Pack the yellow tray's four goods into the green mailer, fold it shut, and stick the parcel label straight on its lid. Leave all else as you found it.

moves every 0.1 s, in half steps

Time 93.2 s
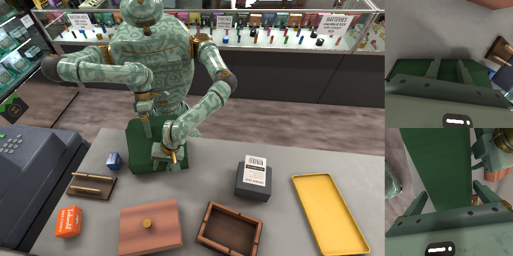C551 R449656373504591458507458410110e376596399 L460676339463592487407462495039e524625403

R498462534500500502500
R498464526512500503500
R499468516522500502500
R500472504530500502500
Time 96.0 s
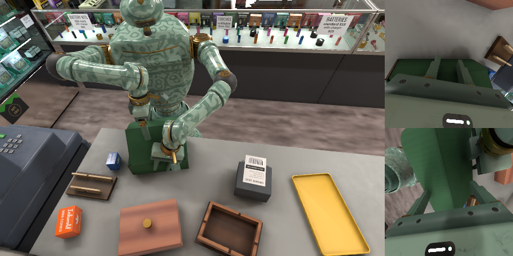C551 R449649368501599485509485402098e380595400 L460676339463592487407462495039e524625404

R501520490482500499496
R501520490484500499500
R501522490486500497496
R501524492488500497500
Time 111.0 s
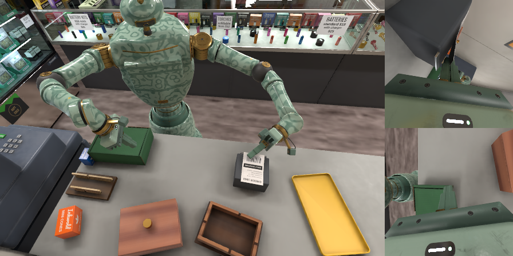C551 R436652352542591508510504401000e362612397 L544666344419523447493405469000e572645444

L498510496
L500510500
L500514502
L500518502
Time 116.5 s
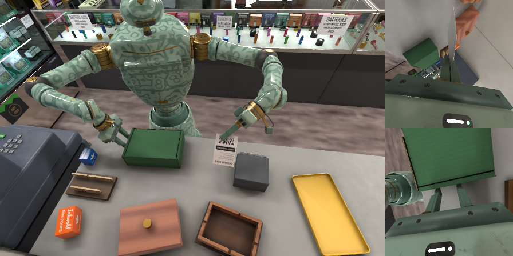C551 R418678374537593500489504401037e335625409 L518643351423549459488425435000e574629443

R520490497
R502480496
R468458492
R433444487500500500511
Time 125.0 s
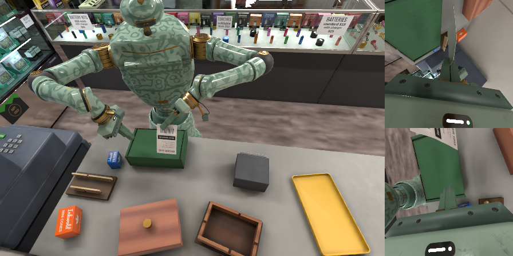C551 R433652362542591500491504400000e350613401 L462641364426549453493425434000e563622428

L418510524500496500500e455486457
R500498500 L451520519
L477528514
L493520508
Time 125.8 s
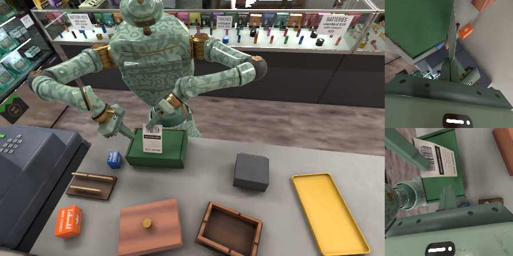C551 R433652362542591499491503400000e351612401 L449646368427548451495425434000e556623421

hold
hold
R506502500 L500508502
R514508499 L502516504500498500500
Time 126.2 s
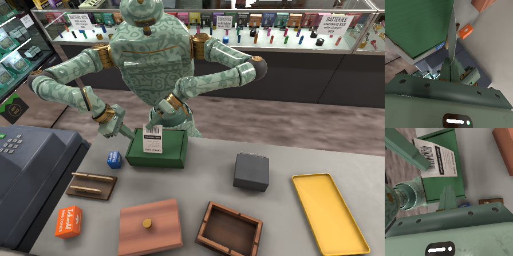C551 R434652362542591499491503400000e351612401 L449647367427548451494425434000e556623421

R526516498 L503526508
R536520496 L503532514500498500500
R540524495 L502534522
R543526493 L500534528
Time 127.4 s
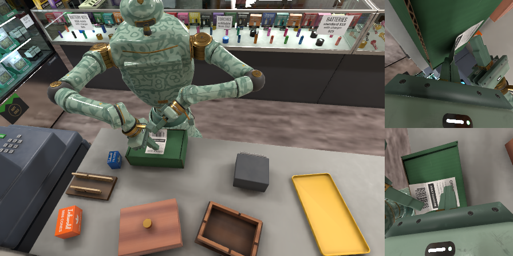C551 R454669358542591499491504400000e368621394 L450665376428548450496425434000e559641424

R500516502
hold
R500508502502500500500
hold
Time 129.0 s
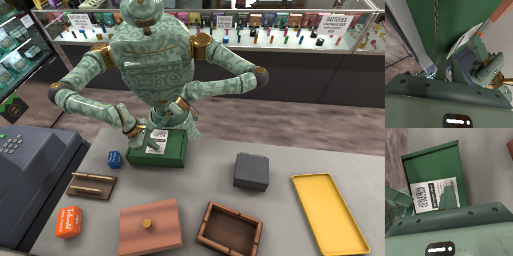C551 R454668359543590500491504400000e367621394 L456664381429549450494425434013e564640430

R503492544 L552490508493514483500e534452534
R505512548 L561492494490518477504e532444536
R504524532 L565492486490520475500
R501524512 L565492486490520473504
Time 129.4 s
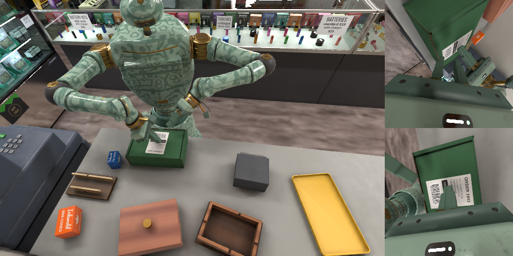C551 R455669368542591499491503400000e365621395 L469662381431558456475424440023e571629438

R500516502 L565492486490520473500
L567492487490522473504
R500508500 L567492487488522473500
R500502502 L565492486488520473505
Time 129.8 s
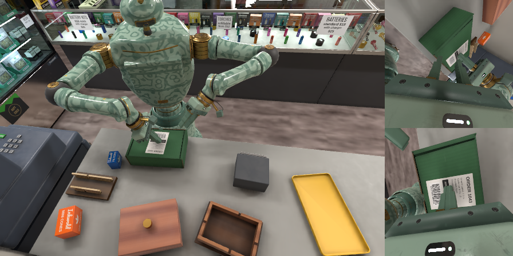C551 R455670368543590499491503400000e364622395 L484660379438568461451427452031e574625445

R500486506 L565490484488520473500
R501472514 L565490486490522473504
R503480540 L565490488490522471500
R506502561 L567490487488520471505
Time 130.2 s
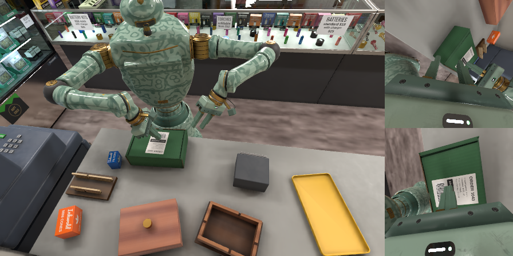C551 R455667372542591500491504400000e364620395 L499658376447577465430437467040e576622448

R505522542 L567492487488520473500e503482512
R501532514 L567492487490520473504
R500522502 L563492486490520473500
L557492488490518475500
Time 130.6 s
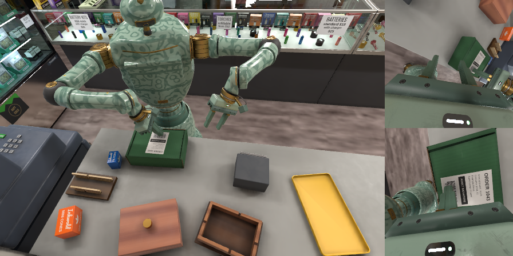C551 R456670378543590499491503400000e363622395 L513656374458584466415451483049e577619451

R500512500 L543494489493514481500
L529496492497508490500
hold
L504500498498500498500
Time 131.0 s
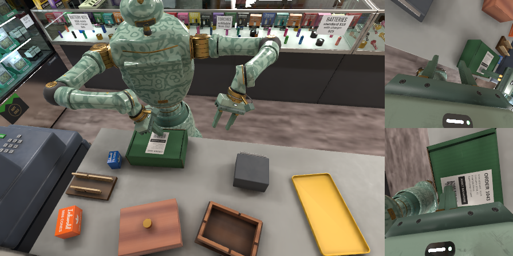C551 R456670378543590499491503400000e363622395 L520655372463587466410458490049e577618452

L500500500
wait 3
L500500498
hold
L500500498
hold
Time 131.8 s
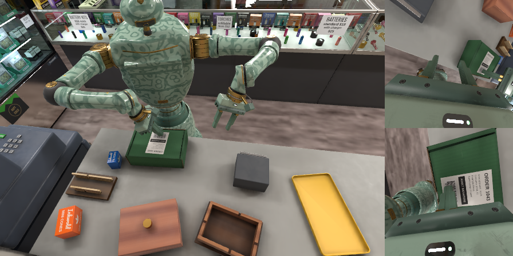C551 R456670378543590499491503400000e363622395 L520655372464587466409459491049e577618452

hold
R500496500 L510508495498504496500
R498478500502500502510 L523518488497508492500
R488450493500500500509 L540532479493512483500
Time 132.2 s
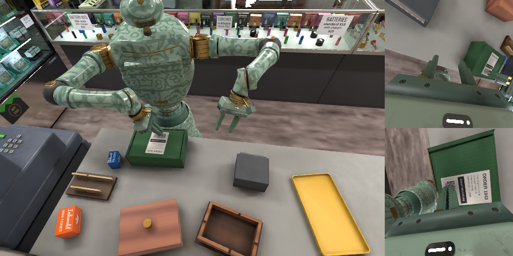C551 R456669377542591500491504400003e363620395 L523657371466588466408461494049e577619451

R477432488500500500524 L556544470490516477500
R457430477 L567550464490520473500
R442432464500500500521 L571556463490522471500
R436436464 L569556463488522471500
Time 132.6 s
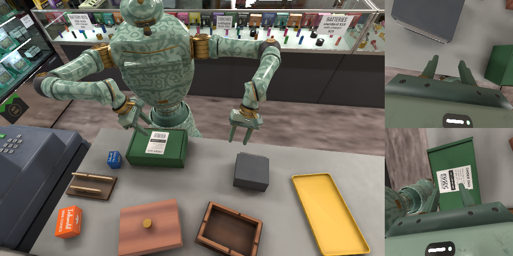C551 R445652371543590500491504400047e357613398 L539670362480591464402483512049e576621450

R442442468500500500503 L569552463488520473500
R459458477 L557542464490516477500e493502483
R475474484 L541532463491512481500
R486488493 L517516463495508490500
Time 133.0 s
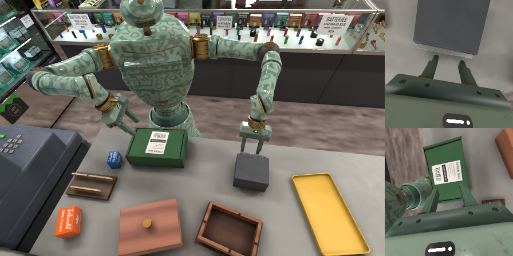C551 R438644367543590500491504400050e352609401 L549678355489591460403498523049e575622446

L500504468
L494498470
L496498472
L494496464496502500500
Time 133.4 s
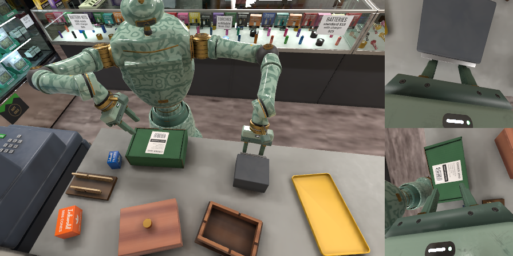C551 R437643367543590500491504400050e352609401 L550679351490592461403499523049e572622441

L491498457
L491496451494506500500
L491496455
L499486490
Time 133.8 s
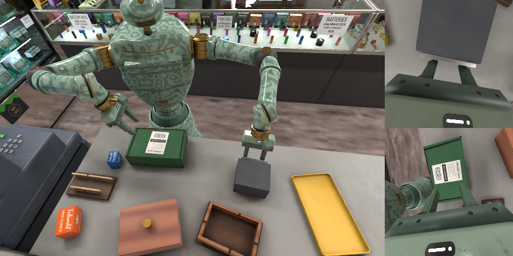C551 R437644367543590500491504400050e352609401 L550679345490592462403499525049e569622436

L505472518
L511452543
L516428557
L514412553
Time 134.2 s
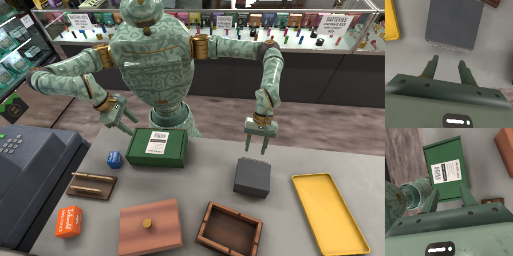C551 R437644367543590500491504400050e352609401 L553666354489591459403500526049e574620445

L511414541500502500500
L506434526
L503456518
L501476510
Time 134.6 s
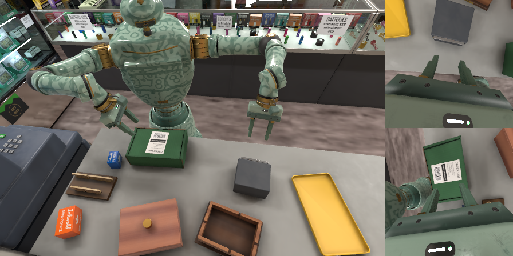C551 R437644366543590500491504400050e352609401 L554654359489591459403500526049e576616451

hold
hold
hold
hold
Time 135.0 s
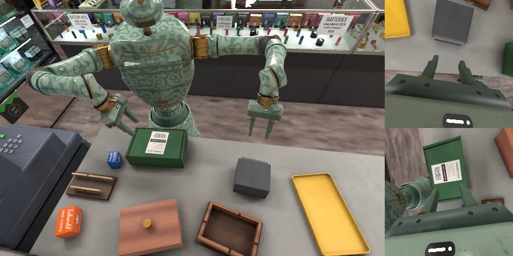C551 R437644366543590500491504400050e352609401 L554654359489591459403500526049e576616451

hold
hold
L500498502
hold
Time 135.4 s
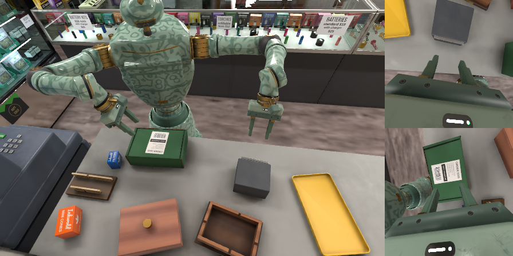C551 R437644366543590500491504400050e352609401 L554653360489591459403500526049e576616451

hold
L500500502
hold
hold
hold
hold
hold
hold
hold
hold
hold
hold
hold
hold
hold
hold
hold
hold
hold
hold
L500498502
done
